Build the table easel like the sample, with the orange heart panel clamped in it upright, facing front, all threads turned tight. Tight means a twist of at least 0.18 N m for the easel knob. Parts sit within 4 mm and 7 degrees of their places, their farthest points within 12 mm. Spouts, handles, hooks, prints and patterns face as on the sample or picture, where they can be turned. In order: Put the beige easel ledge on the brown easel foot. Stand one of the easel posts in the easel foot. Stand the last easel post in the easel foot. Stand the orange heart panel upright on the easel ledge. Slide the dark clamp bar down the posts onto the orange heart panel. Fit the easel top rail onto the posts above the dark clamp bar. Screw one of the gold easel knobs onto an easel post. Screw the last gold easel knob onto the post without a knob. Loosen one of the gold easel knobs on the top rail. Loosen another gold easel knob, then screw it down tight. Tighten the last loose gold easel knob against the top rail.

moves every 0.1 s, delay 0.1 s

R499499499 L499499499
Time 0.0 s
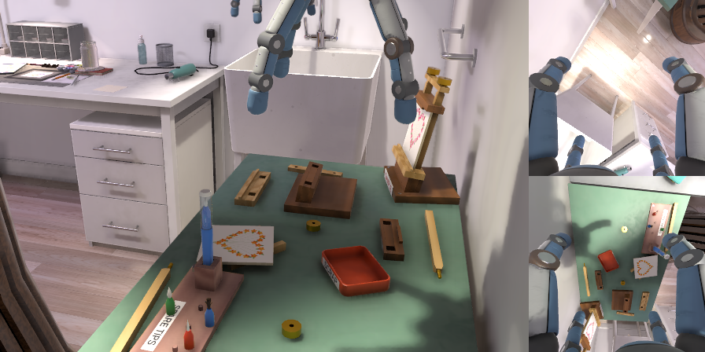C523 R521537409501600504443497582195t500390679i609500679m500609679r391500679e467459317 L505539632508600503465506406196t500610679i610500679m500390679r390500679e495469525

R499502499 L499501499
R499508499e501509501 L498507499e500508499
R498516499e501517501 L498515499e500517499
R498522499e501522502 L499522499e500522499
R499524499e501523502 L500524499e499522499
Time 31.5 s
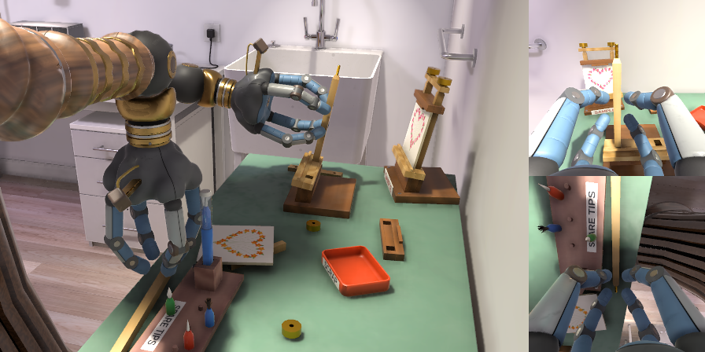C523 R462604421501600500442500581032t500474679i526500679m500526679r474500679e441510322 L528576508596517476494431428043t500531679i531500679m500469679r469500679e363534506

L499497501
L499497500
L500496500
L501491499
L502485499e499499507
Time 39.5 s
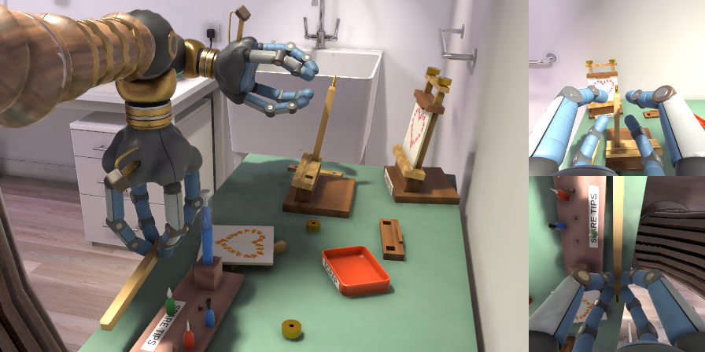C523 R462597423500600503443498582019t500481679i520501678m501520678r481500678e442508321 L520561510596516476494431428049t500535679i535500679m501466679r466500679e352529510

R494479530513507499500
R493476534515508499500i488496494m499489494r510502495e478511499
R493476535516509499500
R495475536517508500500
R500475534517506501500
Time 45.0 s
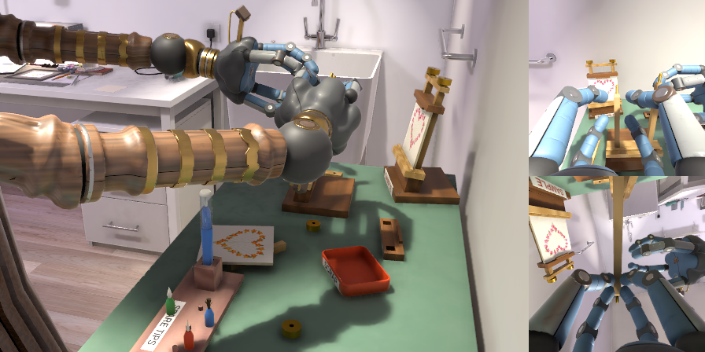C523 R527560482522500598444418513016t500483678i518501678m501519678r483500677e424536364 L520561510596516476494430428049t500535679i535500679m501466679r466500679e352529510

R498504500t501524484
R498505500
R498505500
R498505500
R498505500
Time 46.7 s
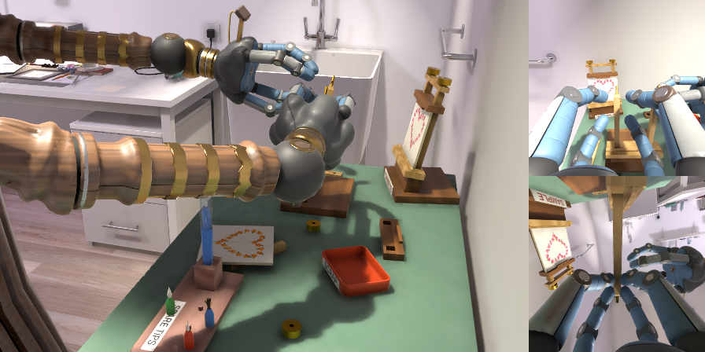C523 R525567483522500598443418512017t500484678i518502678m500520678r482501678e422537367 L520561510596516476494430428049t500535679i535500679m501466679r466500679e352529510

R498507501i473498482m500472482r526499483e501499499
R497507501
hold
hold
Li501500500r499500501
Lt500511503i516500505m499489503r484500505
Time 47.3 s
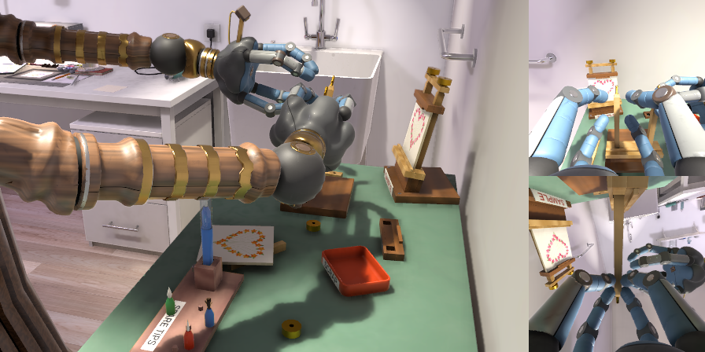C523 R526567482522499598443418512017t500484678i518504678m501520678r482501677e423536367 L520561510596516476494430428049t500535679i535500679m501466679r466500679e352529510

Lt500533506i550500507m499465507r449500507
Lt500560504i578500497m500441504r421500496
Lt500561497i584500480m500438497r415500480
Lt500540493m500457493
Lt500518494r473500485
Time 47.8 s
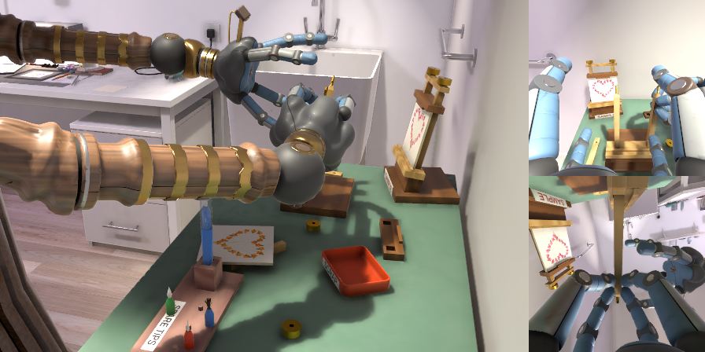C523 R526567482522499598443419512017t500484678i518504678m501520678r482501677e423536367 L520561510596516476494430428187t500604681i628500671m500398682r371500671e352529510

Li516500489r484500488
Li511500492r488500491
Li508500493
Rt500513492i479497488m500478487r520499488 Lt500493500m500502500
R497506501t500505497i493499496m500492496r507500496 Lt500487500m500508500
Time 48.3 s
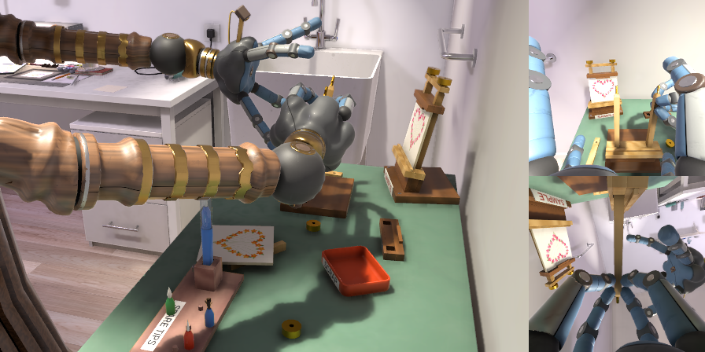C523 R526567482522499598443419512017t500484678i518504678m501521678r482501677e423536367 L520561510596516476494430428196t500608679i643500661m500391679r354500658e352529510

Rt500499500i501500500m500501500r499500500 Lt500488500m500512500
R497505501t500498500r499500500 Lt500491500m500511500
Rt500497500i502499500m500500499r498500500 Lt500494500m500511500
Rt500497500i503498500m500500499r498500500 Lt500496500m500511500
Rt500492500i507497500m500503499r494499500 Lt500495500m500511500
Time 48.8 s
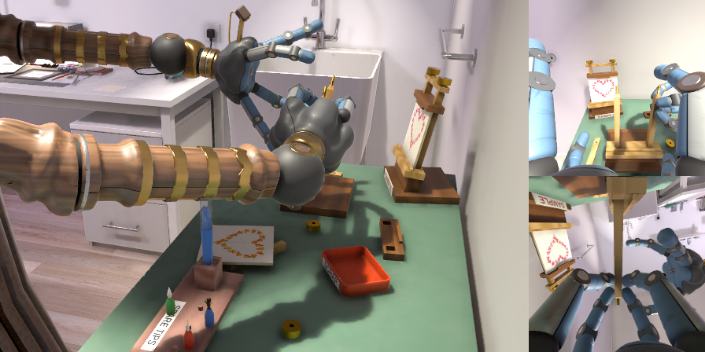C523 R525568483522500598444418513023t500482677i519506678m501525679r480501678e422537367 L520561510596516476494430428166t500593679i641500662m500407679r354500657e352529510

Rt500484501i514495500m500510499r488499500 Lt500494500m500511500
Rt500483501i513496501m500511500r488499501 Lt500493500m500511500
Rt500491501m500507500 Lt500492500m500509500
Lt500492500m500504500
Lt500492500m500503500
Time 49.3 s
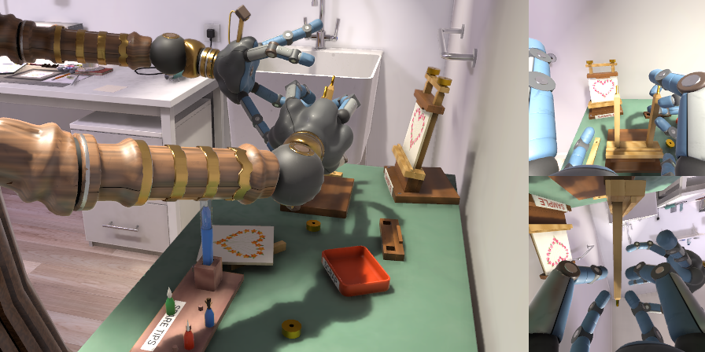C523 R525568483522501598444418513050t500465678i534500678m501534678r467500679e422536367 L520561510596516476494430428140t500583679i641500662m500423679r354500657e351529510

Lt500501500m500501500
Lt500501500i504500496m500507500r502500502
Lt500501500i505500495m500501500r501500500
Lt500495500
Lt500495500r499500499
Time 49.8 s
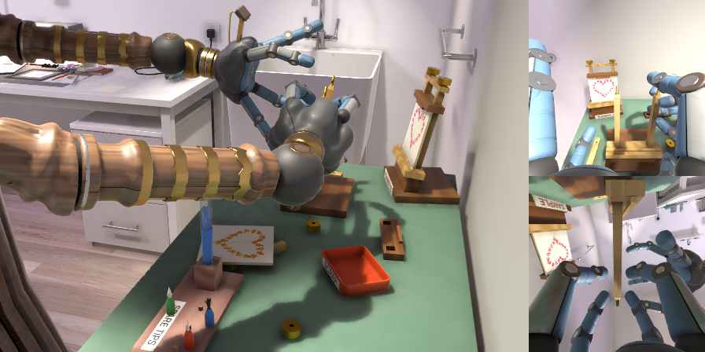C523 R525568483522501598444418513049t500465679i534500678m501534678r467500679e422536367 L520561510596516476494430428133t500580679i640500663m500427679r356500659e351529510

R499498500 Lt500498500i506500495m500502500r497500497
R499497500 Lt500497499i504500497m500508499r498500498
R499497499 Lt500498500m500499500r495500496
R499497499 Lt500499500i503500497m500497500r497500497
R499497497 L498500498503500500500r495500496
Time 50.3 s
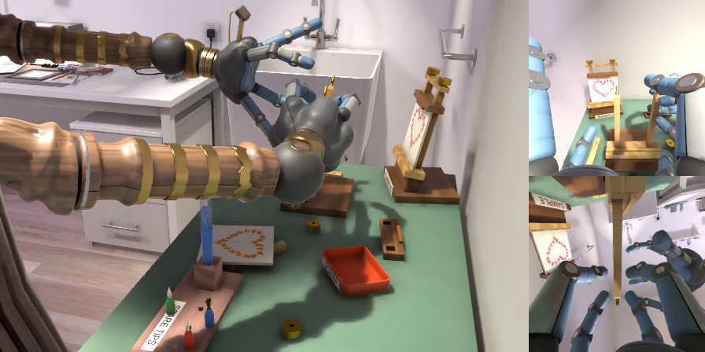C523 R525568483522501598444418513049t500465679i534500678m501534678r467500679e422536367 L520561510596516476494430428126t500574679i643500660m500429679r358500661e352529510

R498497493 L496501497506501500500r496500496
R496498484 L494502494510502501500
R494499476e487501491 L492503492514502501500
R494498473498501500500r499500500e491498478 L491503492516503501500r497500497
R495498471495502501500e494494468 L491504492516503502500
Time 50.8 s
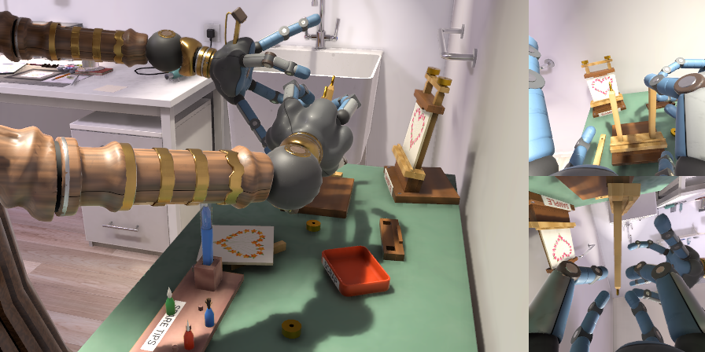C523 R524567475522501597444418514049t500465679i534500678m501534678r467500679e418537365 L517562507595521477492444417129t500575679i646500657m500426679r358500661e349527511

R497498466491503502500e494490459 L492504491516504502500
R498498460486504503500e492487454 L491504491516504502500r497500497
R498497457484505504500e495481447 L490505491517505502500
R499496457483506504500 L490504491517505502500
R499497458483506504500 L491504491517506502500r497500497
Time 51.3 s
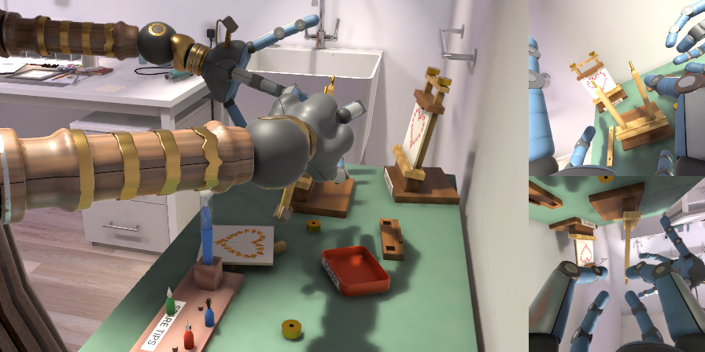C523 R523567454530525592451421537050t500465679i534500678m501534678r466500679e414531341 L513565503592532478486473405129t500575679i646500657m500426679r359500662e346525508

R499497459483505504500 L492504491517506502500
R498497459483505504500 L491505491516506502500r497500497
R495496460483506504500e500474466 L491505492516507502500r494500494
R492497461483507504500e490484477 L491504492516507502500
R491497461483506504500e488489484 L490504493516507502500
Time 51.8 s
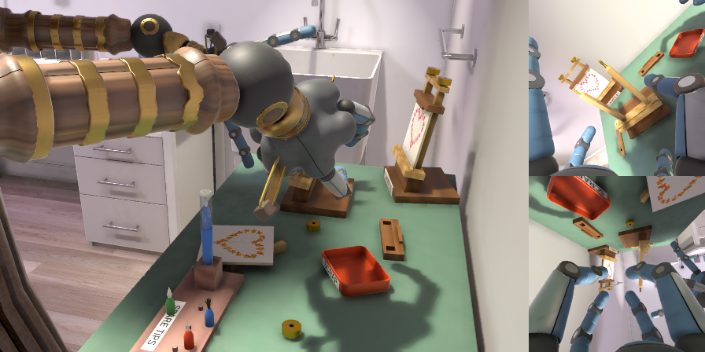C523 R522566430537555575462435566050t500465679i534500678m501534678r466500679e417513314 L509568497588543479475504403129t500575679i646500657m500426679r361500663e344524505

R489497461483506504500 L490504492516508502500
R487498462483506504500 L491505492516509502500
R484499462482506504500 L492505492515508502500
R481499463482507505500 L492505491515508503500
R479498464482507505500e491493491 L491504492515509503500
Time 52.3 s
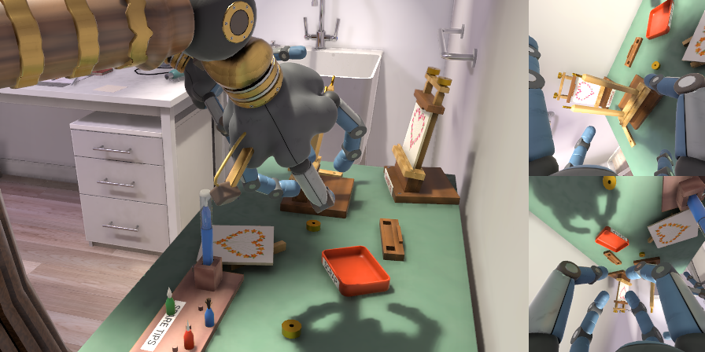C523 R516566408540577549475458587050t500465679i534500678m501534678r466500679e410508306 L504572492583552481460531414129t500575679i646500657m500426679r360500663e342523504

R478498464482506505500e493493492 L490504492515510503500
R476499465482506505500 L490505492515510503500
R475500465482506505500 L491505493514510503500
R476500465483506505500 L492505492514510502500
R477500467484506505500 L492505492514511502500
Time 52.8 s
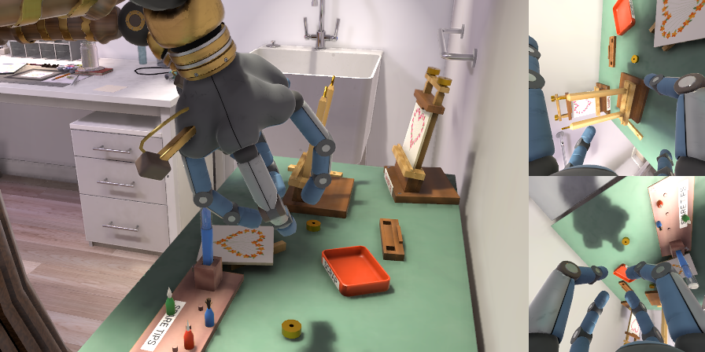C523 R504566386538591516488487599050t500465679i534500678m501534678r466500679e405502300 L499575488576562483444551435129t500575679i646500657m500426679r360500663e341522506

R481500475486505504500e501496496 L491505492514511503500
R487500484490503503500e502499499 L491504492514511503500
R492500493495502502500 L491505492513511503500
R496500498 L492505492513512504500
R498500501499500501500 L492505492513512504500
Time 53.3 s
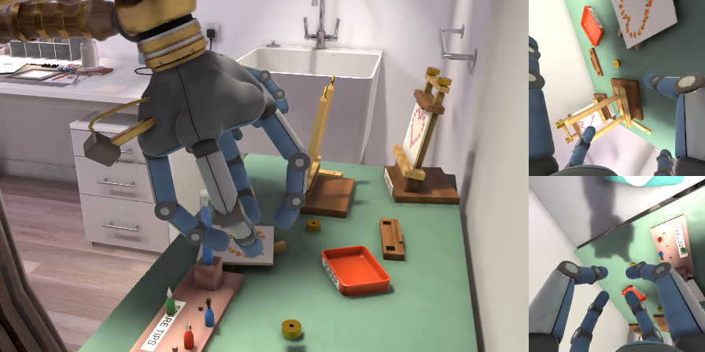C523 R496566374535594498496504600050t500465679i534500678m501534678r466500679e404499297 L494578482568572485428562468129t500575679i646500657m500426679r360500663e343523512

L492504492512512503500
L491504492512512503500
L491505492512513504500
L491505492512513504500
L492505492511513504500
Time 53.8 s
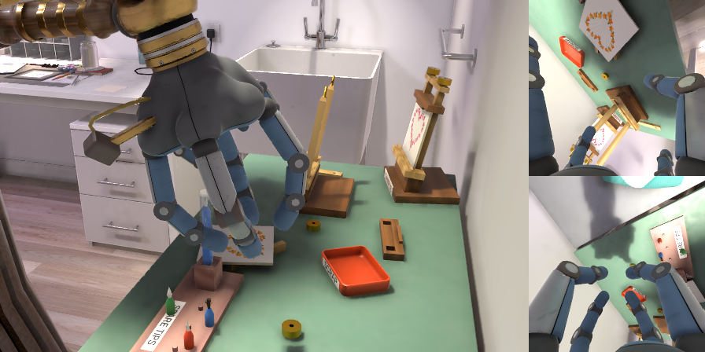C523 R496566375535594497495505600050t500465679i534500678m501534678r466500679e405499298 L489581477560579488420561502129t500575679i646500657m500426679r360500663e347525518

L493504491511514504500
L494504491510514504500
L495504491510514504500
L497504490510514504500
L497504489510515504500
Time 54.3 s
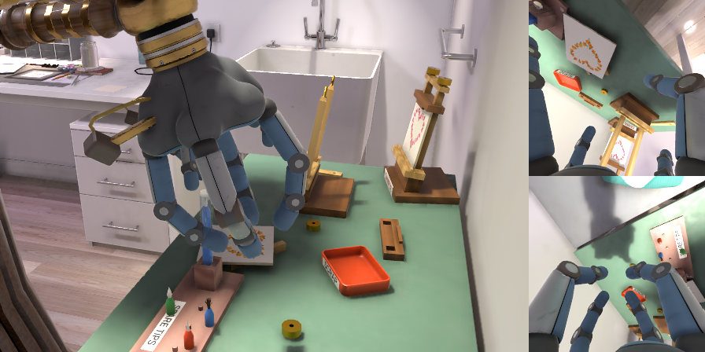C523 R496566375535594497495505600050t500465679i534500678m501534678r466500679e405499298 L486584472551586489422551535129t500575679i646500657m500426679r360500663e355529522

L498504489509515504500
L500504489509515504500
L501503488509515504500
L502503488509515505500
L503503488508515505500
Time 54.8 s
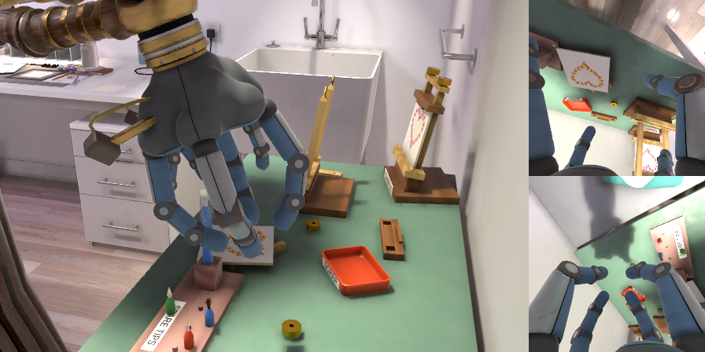C523 R496566375535594497495505600050t500465679i534500678m501534678r466500679e405499298 L486586466542590491432538562129t500575679i646500657m500426679r360500663e365533523

L504503487508515505500
L505503486508515505500
L506503486507515504500
L507502485507516504500
L508502485507516505500
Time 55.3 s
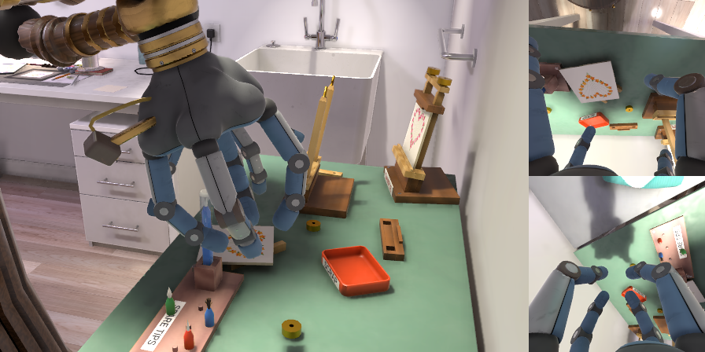C523 R496566375535594497495505600050t500465679i534500678m501534678r466500679e405499298 L489589457531595495454520586129t500575679i646500657m500426679r360500663e382539518

L509502485506516506500
L509502486505516505500
L509501485505516505500
L508502485505516505500
L508502485505516505500
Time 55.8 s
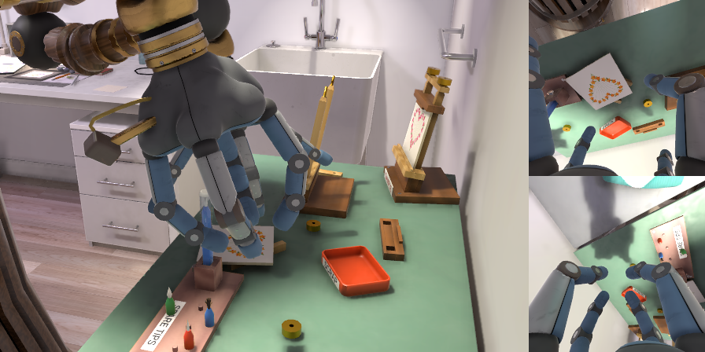C523 R496566375535594497495505600050t500465679i534500678m501534678r466500679e405499298 L494590448520598498482506598129t500575679i646500657m500426679r360500663e397541509

L508504487504515505500
L508508488503514505500
L506516492502509503500
L505523497501504501500
L503522500500502500500
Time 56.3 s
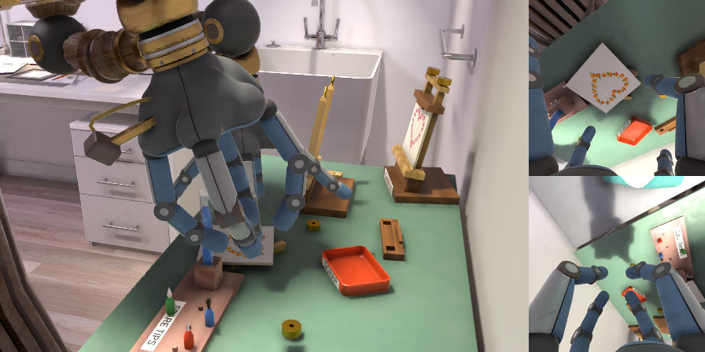C523 R497566375535594497495505600050t500465679i534500678m501534678r466500679e405499298 L498598442512599500503499600129t500575679i646500657m500426679r360500663e406542503

R499499501 L501516501
L500508501
hold
hold
hold
L499500501
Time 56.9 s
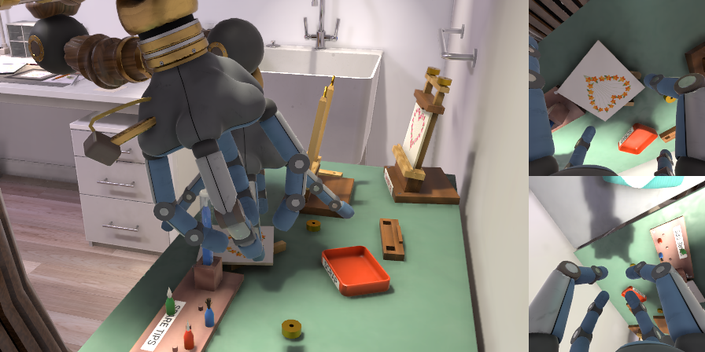C523 R496566374535594497495505600050t500465679i534500678m501534678r466500679e405499297 L499602442513599500503500600129t500575679i646500657m500426679r360500663e406542503

hold
R499499502 L499500502
hold
R499499502
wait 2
L501502501
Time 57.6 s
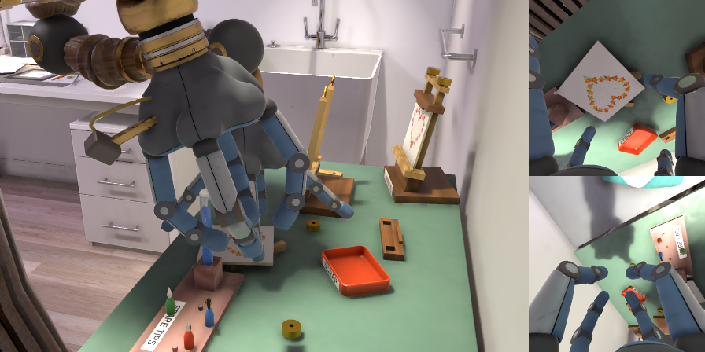C523 R497566375535594497495505600050t500465679i534500678m501534678r466500679e405499298 L499602442513599500503500600129t500575679i646500657m500426679r360500663e405542504

L502506502500499500500
L502510502
L502513502
L502512501499500500500
L501508501t500497500m500503500
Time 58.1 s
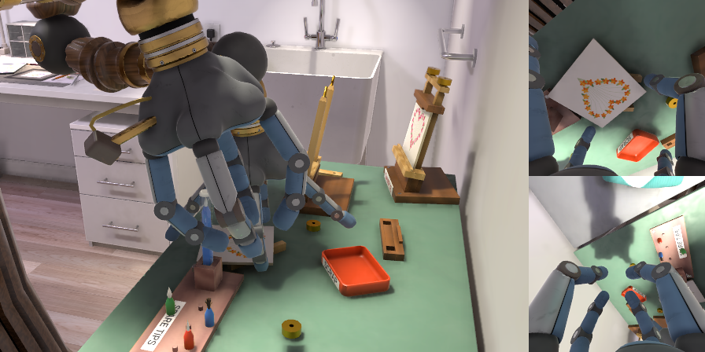C523 R497566375535594497495505600050t500465679i534500678m501534678r466500679e405499298 L500608443512599500502500600129t500575679i646500657m500426679r360500663e406542503

L500504501t500492500m500508500
L499502501500500500500t500498500m500501500
Lt500498500i497500503m500503500r496500496
Li494500505r498500498
Lt500497500i493500506m500505500r499500499
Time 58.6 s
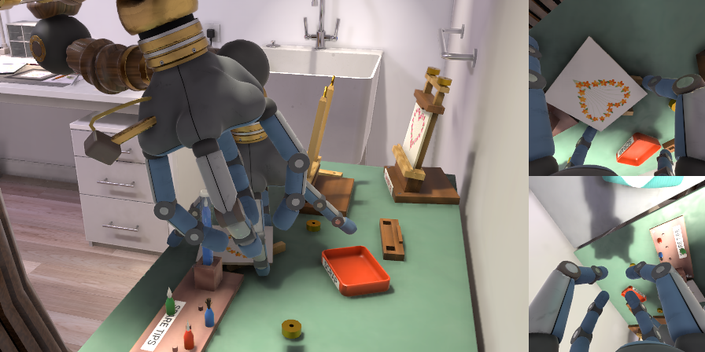C523 R496566375535594497495505600050t500465679i534500678m501534678r466500679e405499298 L501610443512599500502500600121t500571679i645500658m500430679r361500663e406542503

hold
Li505500496m500502500r492500493
Lt500499500
Lt500497499i502500498m500504499r494500495
Li498500501r499500499
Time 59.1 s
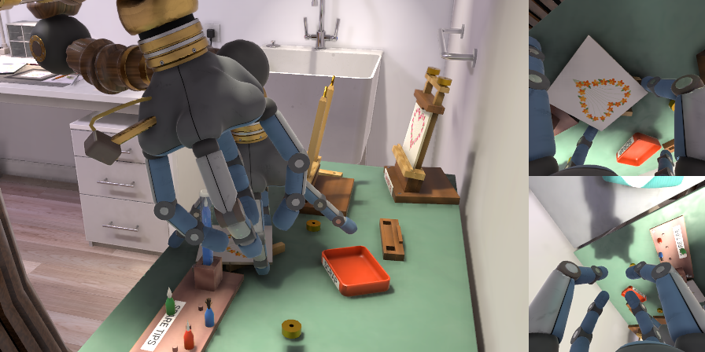C523 R496566375535594497495505600050t500465679i534500678m501534678r466500679e405499298 L501610443512599500502500600116t500569679i645500659m500433679r358500662e406542503

Lt500497500i497500503
L499499501i494500505m500504500r502500501
L499497501i493500505
L499495501i496500503r499500499
L499492501i497500502
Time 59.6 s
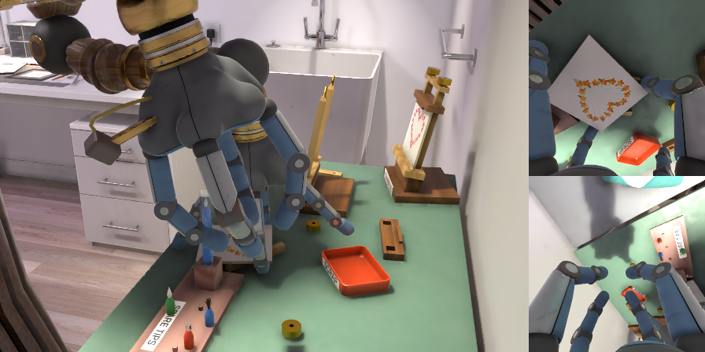C523 R497566375535594497495505600050t500465679i534500678m501534678r466500679e405499298 L500609443512599500502500600115t500568679i636500665m500434679r365500666e406542503

L499489501
L499488501
L499487501
L500487501
L500488501
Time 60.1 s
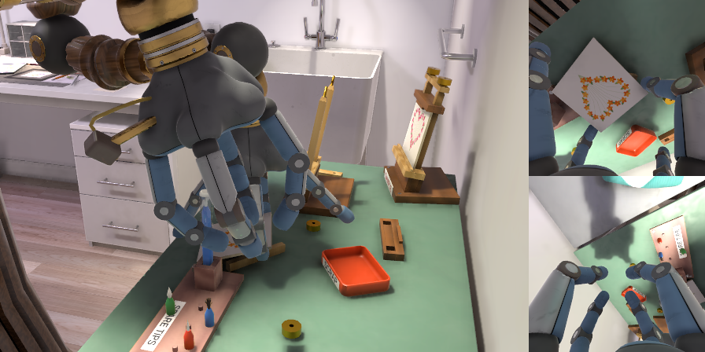C523 R496566375535594497495505600050t500465679i534500678m501534678r466500679e405499298 L500602443512599500502500600115t500568679i635500666m500434679r365500666e406542503

L499491501
L499494501
hold
hold
hold
R504501506500498500500 Lt500489499m500515498
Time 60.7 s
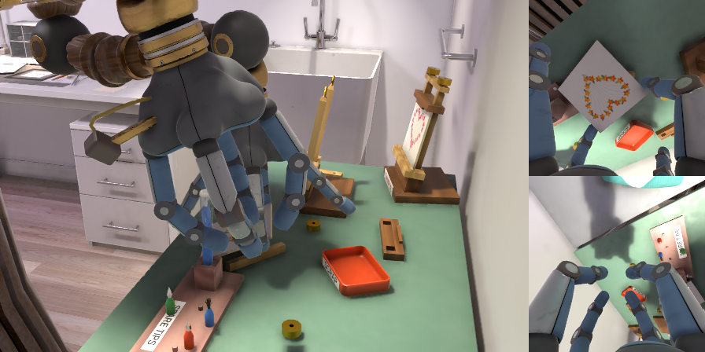C523 R496566375535594497495505600050t500465679i534500678m501534678r466500679e405499298 L500600443512599500502500600115t500568679i635500666m500434679r365500666e407542503

R510505512500496500500 L499499501t500477495i497500502m500532492r497500498
R520510520499494500500 L500498501t500466490i493500505m500547484r500500499
R528513528499491500500 L500496501t500465490i492500505m500549483r503500502
R532515533499489500500 L499491501i492500505r506500504
R533516535499489500500 L499485501t500468491i492500504m500548484r508500505
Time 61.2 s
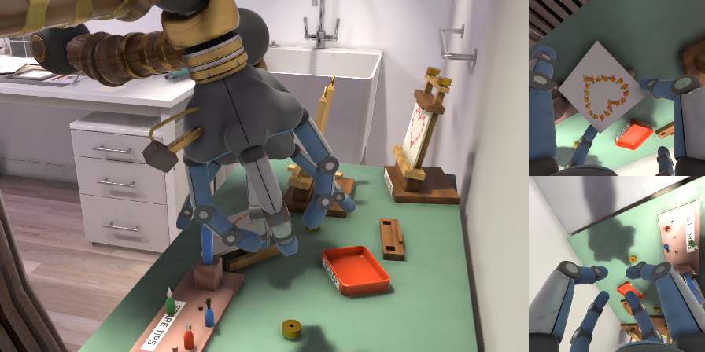C523 R507571385534594500484506599050t500465679i534500678m501534678r466500679e417502302 L500598443512599500502500600111t500565678i628500671m500435679r366500667e407542503

R532515536498490500500e541509525 L499479502t500469492i492500504m500546485r508500505
R531514537498490501500e541508528 L499476505500500499500t500470492i493500504m500545486r508500505
R530513539499490502500 L499476514499501494500i494500503m500544486r507500504
R529512540498491503500t500497500i504500500m499504500r496500500 L499479523497503489500
R528511542498492504500t500492500i509500500m499509500r491500500 L500481531496504486500i497500501
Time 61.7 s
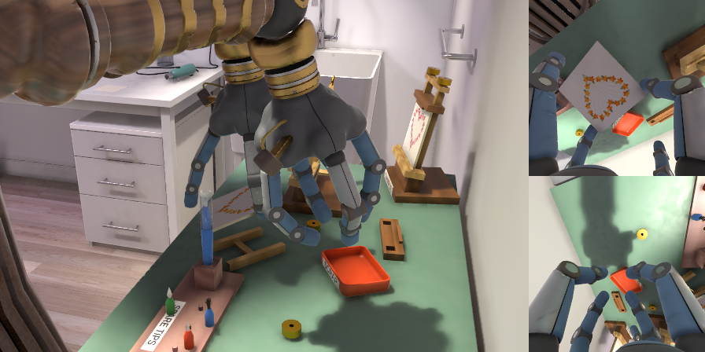C523 R525580405530595504465507593050t500465679i534500678m501534678r466500679e440505317 L501587447519598498504501600111t500565678i618500676m500435679r377500674e405542504

R527510543498493505500 L500482535497504484500t500471493m500543487r503500501
R526509543498494506500 L500482536497503483500
R526508543498494507500 L500483535497503483500m500544486r503500501e458490533
R525508542498494507500 L500483534497503483500r504500501e459488533
R525508541498493506500 L500484534498504483500
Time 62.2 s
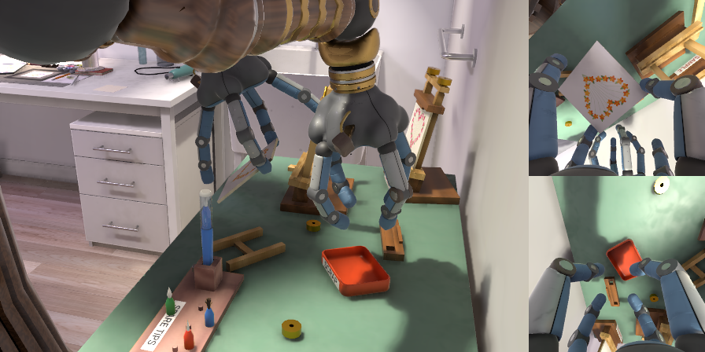C523 R540587431515599502451506587066t500457679i543500678m500543678r457500679e470502345 L502576467549587490513505599111t500565679i616500677m500435679r383500676e378537523

R525508540499493506500 L500484534498503483500
R525508540499494506500 L500484533498503483500
R523510537499495506500 L500484533498503483500
R521513534500495505500 L500483533498503482500
R515518524500496503500 L500483534498502482500t500469491m500545485
